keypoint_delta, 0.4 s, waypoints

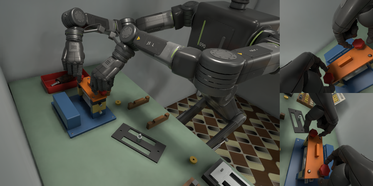R -190 406 608, 0 100 0, 20 0 -98, 23, tips 15 20 125, 15 73 126, 6 43 73, -10 40 65, -22 40 57. L -85 404 533, 0 100 0, 78 0 63, 23, tips 15 -20 124, 15 -73 125, 7 -43 73, -9 -40 63, -22 -39 58. Base. Camera 544, 9 60 80, 99 -14 0

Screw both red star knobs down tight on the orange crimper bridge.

R501498500484501491516500505t499499500i500499500m500500500r500501500l500500502 L501500501485499511515499488t500500500i500500500m499499502r500500502l500500501 B500500500
